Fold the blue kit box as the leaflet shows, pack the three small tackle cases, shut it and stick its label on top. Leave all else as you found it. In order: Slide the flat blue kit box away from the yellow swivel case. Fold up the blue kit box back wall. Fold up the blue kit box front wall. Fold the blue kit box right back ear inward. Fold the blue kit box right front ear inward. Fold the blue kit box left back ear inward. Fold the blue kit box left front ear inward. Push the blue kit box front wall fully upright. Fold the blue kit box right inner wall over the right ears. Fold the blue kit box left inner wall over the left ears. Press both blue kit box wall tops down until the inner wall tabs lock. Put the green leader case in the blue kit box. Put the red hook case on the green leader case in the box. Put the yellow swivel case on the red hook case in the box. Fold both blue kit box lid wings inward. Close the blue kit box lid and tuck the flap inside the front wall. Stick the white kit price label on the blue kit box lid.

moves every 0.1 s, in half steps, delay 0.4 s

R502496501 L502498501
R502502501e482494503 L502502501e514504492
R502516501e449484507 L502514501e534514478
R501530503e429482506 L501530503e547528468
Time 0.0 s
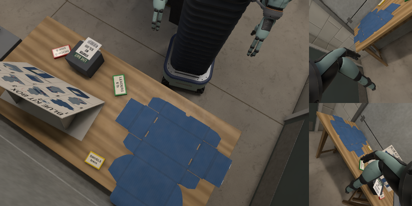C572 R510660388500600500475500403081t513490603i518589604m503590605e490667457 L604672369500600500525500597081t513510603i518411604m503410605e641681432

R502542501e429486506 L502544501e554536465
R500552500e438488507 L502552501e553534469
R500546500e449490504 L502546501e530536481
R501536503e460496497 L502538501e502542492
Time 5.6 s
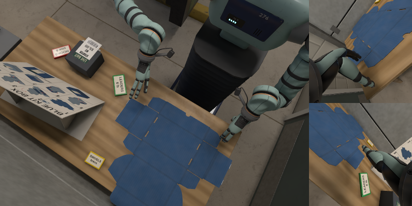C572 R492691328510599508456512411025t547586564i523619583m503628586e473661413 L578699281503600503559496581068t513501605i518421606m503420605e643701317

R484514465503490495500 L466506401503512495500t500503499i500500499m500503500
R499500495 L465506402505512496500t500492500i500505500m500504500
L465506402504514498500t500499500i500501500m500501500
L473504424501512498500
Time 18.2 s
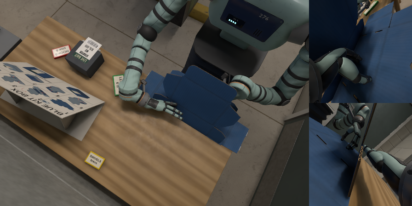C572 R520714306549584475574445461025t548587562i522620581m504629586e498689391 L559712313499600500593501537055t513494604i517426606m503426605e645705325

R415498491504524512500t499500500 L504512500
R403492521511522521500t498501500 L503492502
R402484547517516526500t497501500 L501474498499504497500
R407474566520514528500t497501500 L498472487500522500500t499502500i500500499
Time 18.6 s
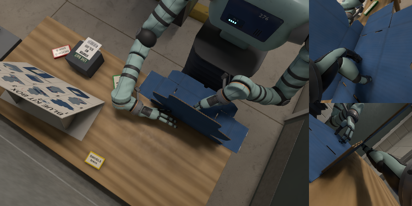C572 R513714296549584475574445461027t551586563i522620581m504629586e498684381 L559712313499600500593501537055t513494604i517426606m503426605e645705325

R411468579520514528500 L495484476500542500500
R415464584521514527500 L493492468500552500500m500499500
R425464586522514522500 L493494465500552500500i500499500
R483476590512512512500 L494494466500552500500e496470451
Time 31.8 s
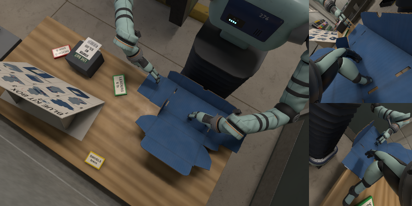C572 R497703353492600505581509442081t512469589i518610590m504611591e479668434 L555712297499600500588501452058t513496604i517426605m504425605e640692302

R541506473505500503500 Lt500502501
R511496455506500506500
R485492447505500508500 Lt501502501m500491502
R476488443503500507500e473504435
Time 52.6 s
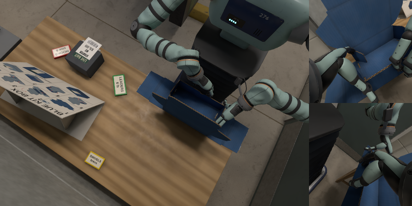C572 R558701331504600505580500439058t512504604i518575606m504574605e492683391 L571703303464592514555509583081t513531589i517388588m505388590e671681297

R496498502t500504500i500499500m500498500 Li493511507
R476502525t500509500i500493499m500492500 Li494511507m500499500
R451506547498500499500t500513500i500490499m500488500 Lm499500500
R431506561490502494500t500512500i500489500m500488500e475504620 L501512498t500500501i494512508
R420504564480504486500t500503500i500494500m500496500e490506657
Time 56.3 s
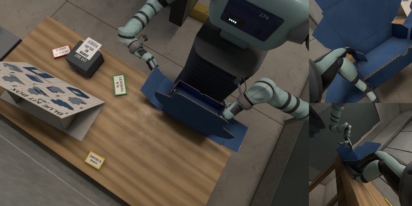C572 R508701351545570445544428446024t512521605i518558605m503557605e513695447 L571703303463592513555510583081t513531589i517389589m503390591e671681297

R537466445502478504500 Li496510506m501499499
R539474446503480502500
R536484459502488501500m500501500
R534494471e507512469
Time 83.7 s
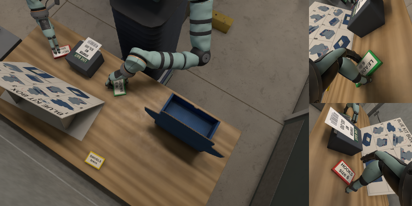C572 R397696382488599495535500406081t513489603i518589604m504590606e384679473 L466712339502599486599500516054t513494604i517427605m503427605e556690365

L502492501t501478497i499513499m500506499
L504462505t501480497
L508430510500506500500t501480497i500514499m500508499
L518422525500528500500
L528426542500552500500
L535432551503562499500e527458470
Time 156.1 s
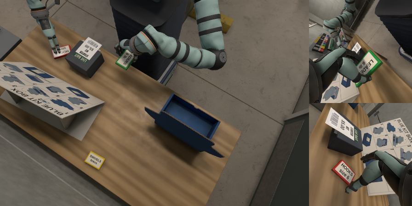C572 R397696383488599495535500406081t513489603i518589604m504590606e384679473 L479681357492599488584500446050t513491604i518429605m503429605e564671351

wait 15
Lt502480497
hold
hold
hold
hold
hold
hold
hold
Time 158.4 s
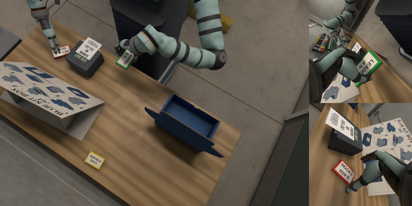C572 R397696383488599495535500406081t513489603i518589604m504590606e384679473 L479681357492599488584500446050t513491604i518429605m503429605e564671351

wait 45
Lt500480497i499514499m501507499
hold
hold
hold
hold
hold
hold
hold
hold
hold
hold
hold
hold
hold
hold
hold
hold
hold
hold
hold
hold
Lt502480497m499507499
hold
hold
hold
hold
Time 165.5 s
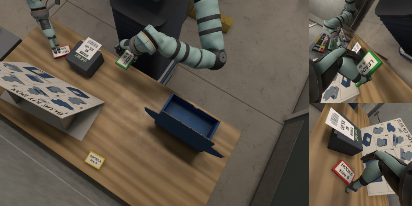C572 R397696383488599495535500406081t513489603i518589604m504590606e384679473 L479681357492599488584500446050t513491604i517429606m504429605e564671351

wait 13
Lt500480497m501507499
hold
hold
hold
hold
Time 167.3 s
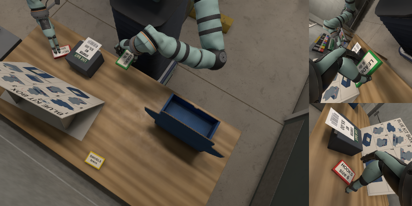C572 R397696383488599495535500406081t513489603i518589604m504590606e384679473 L479681357492599488584500446050t513491604i517429606m503429605e564671351

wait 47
Lt502480497i500513499m500507500
hold
hold
hold
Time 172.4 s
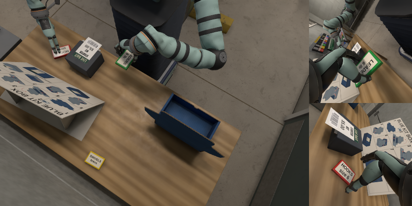C572 R397696383488599495535500406081t513489603i518589604m504590606e384679473 L479681357492599488584500446050t513491604i517429606m504429605e564671351

hold
hold
hold
hold
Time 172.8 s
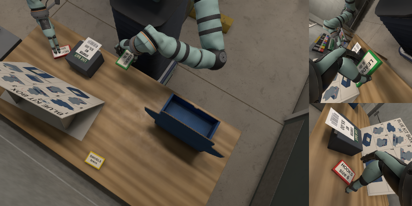C572 R397696383488599495535500406081t513489603i518589604m504590606e384679473 L479681357492599488584500446050t513491604i518429606m503429606e564671351

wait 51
Lt500480497m500507498
hold
hold
hold
hold
hold
hold
hold
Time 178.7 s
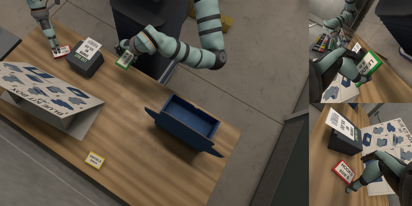C572 R397696383488599495535500406081t513489603i518589604m504590606e384679473 L479681357492599488584500446050t512491604i518429606m503429605e564671351

hold
hold
hold
hold
hold
hold
hold
hold
hold
hold
hold
hold
hold
hold
Lt502480497
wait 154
Lt500480497m500507500
hold
hold
hold
hold
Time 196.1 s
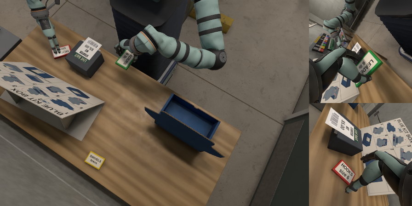C572 R397696383488599495535500406081t513489603i518589604m504590606e384679473 L479681357492599488584500446050t513491604i518429606m503429605e564671351

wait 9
Lt502480497m500507499
hold
hold
hold
hold
hold
hold
hold
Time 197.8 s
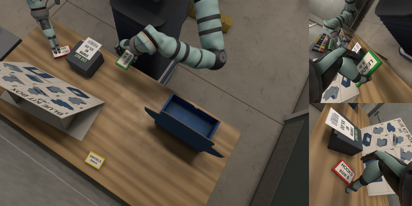C572 R397696383488599495535500406081t513489603i518589604m504590606e384679473 L479681357492599488584500446050t512491604i518429606m503428606e564671351

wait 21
Lt503480497
hold
hold
hold
hold
hold
hold
hold
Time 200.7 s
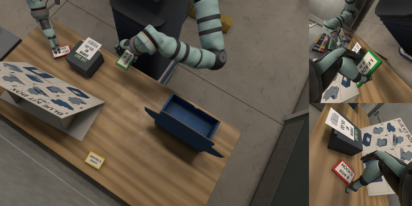C572 R397696383488599495535500406081t513489603i518589604m504590606e384679473 L479681357492599488584500446050t514491604i518429606m503429606e564671351

Lt500480497
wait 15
Lt499480497
hold
hold
hold
hold
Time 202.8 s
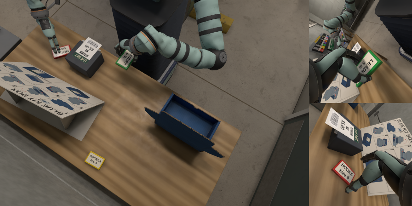C572 R397696383488599495535500406081t513489603i518589604m504590606e384679473 L479681357492599488584500446050t513491604i518429606m503429606e564671351

hold
hold
hold
hold
Lt502480497
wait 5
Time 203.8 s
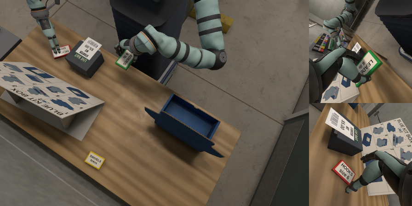C572 R397696383488599495535500406081t513489603i518589604m504590606e384679473 L479681357492599488584500446050t512491604i518429606m503428606e564671351

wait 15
Lt503480497i499514498m501508498
hold
hold
hold
hold
hold
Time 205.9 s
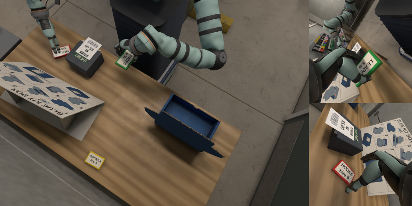C572 R397696383488599495535500406081t513489603i518589604m504590606e384679473 L479681357492599488584500446050t513491604i517429605m504429606e564671351

Lt500480497i500513499m500506499
hold
hold
hold
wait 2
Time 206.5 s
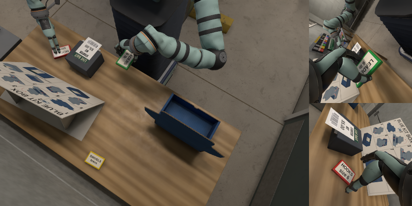C572 R397696383488599495535500406081t513489603i518589604m504590606e384679473 L479681357492599488584500446050t514492604i517430605m504429605e564671351

hold
hold
hold
Lt499480497
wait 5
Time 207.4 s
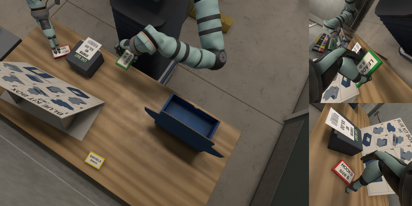C572 R397696383488599495535500406081t513489603i518589604m504590606e384679473 L479681357492599488584500446050t512491604i517429605m504429605e564671351

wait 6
Lt502480497m500507499
hold
hold
hold
hold
hold
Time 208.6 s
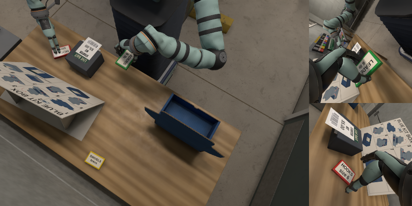C572 R397696383488599495535500406081t513489603i518589604m504590606e384679473 L479681357492599488584500446050t512491604i517429605m503429605e564671351

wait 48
Lt503480497
hold
hold
hold
hold
hold
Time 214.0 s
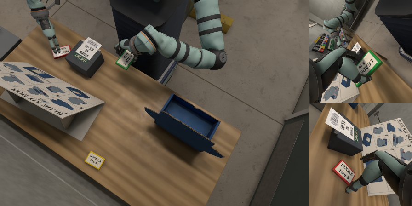C572 R397696383488599495535500406081t513489603i518589604m504590606e384679473 L479681357492599488584500446050t513491604i517429605m503429605e564671351

Lt500480497
hold
hold
hold
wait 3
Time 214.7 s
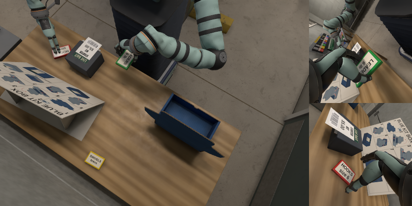C572 R397696383488599495535500406081t513489603i518589604m504590606e384679473 L479681357492599488584500446050t514491604i517429605m503429605e564671351

hold
hold
hold
hold
hold
Lt499480497
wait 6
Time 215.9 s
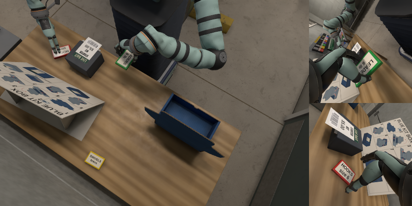C572 R397696383488599495535500406081t513489603i518589604m504590606e384679473 L479681357492599488584500446050t512491604i517429605m503429605e564671351

hold
hold
hold
hold
hold
hold
hold
Lt502480497
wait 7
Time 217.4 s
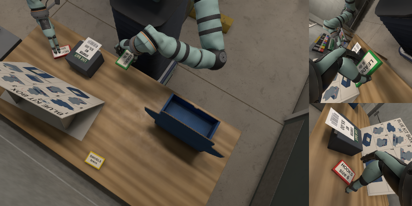C572 R397696383488599495535500406081t513489603i518589604m504590606e384679473 L479681357492599488584500446050t513491604i517429605m503429605e564671351

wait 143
Lt503480497i500513499
hold
hold
hold
hold
hold
Lt500480497m500506500
hold
hold
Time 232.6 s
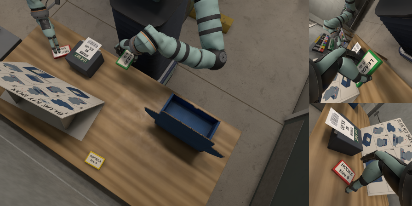C572 R397696383488599495535500406081t513489603i518589604m504590606e384679473 L479681357492599488584500446050t514491604i518429605m503429605e564671351

hold
hold
hold
hold
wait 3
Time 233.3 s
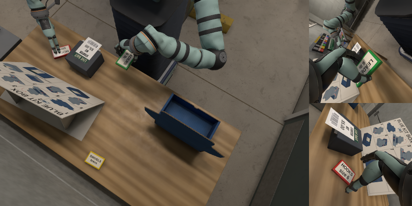C572 R397696383488599495535500406081t513489603i518589604m504590606e384679473 L479681357492599488584500446050t514491604i518429605m503429606e564671351

hold
hold
hold
hold
hold
hold
Lt499480497m500507499
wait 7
Lt502480498
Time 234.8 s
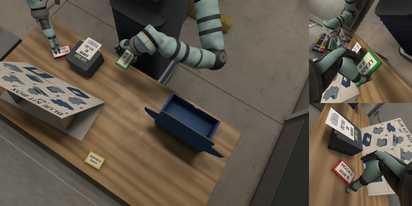C572 R397696383488599495535500406081t513489603i518589604m504590606e384679473 L479681357492599488584500446050t512491604i518429605m503428606e564671351

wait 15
Lt503480497
hold
hold
hold
hold
hold
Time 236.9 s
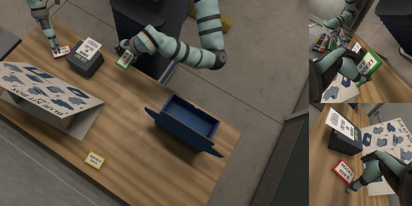C572 R397696383488599495535500406081t513489603i518589604m504590606e384679473 L479681357492599488584500446050t513491605i518429605m503429606e564671351

hold
Lt500480497
hold
hold
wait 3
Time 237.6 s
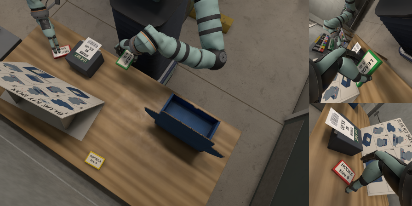C572 R397696383488599495535500406081t513489603i518589604m504590606e384679473 L479681357492599488584500446050t514491605i518429605m503429606e564671351

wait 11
Lt499480497
hold
hold
hold
hold
hold
hold
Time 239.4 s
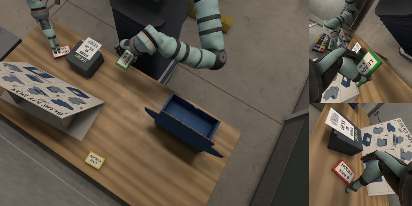C572 R397696383488599495535500406081t513489603i518589604m504590606e384679473 L479681357492599488584500446050t512491605i518429605m503428606e564671351

hold
hold
Lt502480497
hold
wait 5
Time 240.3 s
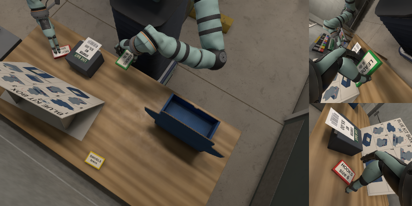C572 R397696383488599495535500406081t513489603i518589604m504590606e384679473 L479681357492599488584500446050t512491605i518429605m503428606e564671351

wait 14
Lt503480497
hold
hold
hold
hold
hold
hold
hold
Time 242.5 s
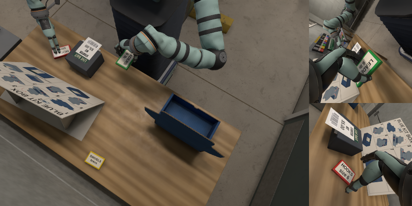C572 R397696383488599495535500406081t513489603i518589604m504590606e384679473 L479681357492599488584500446050t514491605i518429605m503429606e564671351

Lt500480497i499514499
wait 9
Lt499480497
hold
hold
hold
hold
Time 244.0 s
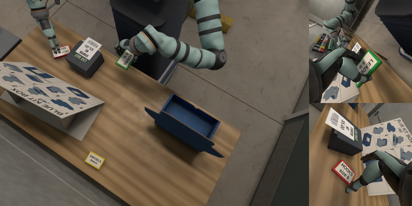C572 R397696383488599495535500406081t513489603i518589604m504590606e384679473 L479681357492599488584500446050t513491605i517429606m503429606e564671351

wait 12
Lt502480497i500514499
hold
hold
hold
hold
hold
hold
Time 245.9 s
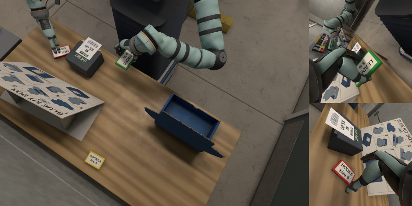C572 R397696383488599495535500406081t513489603i518589604m504590606e384679473 L479681357492599488584500446050t513491605i517429606m503429606e564671351

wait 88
Lm501508498
hold
hold
hold
hold
hold
hold
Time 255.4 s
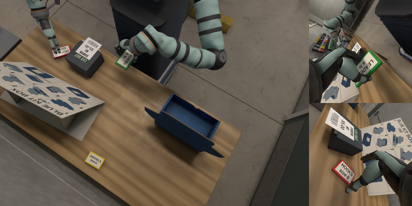C572 R397696383488599495535500406081t513489603i518589604m504590606e384679473 L479681357492599488584500446050t513491605i517429606m504429605e564671351

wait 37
Lt503480497m499507499
hold
hold
hold
hold
Lt500480497
hold
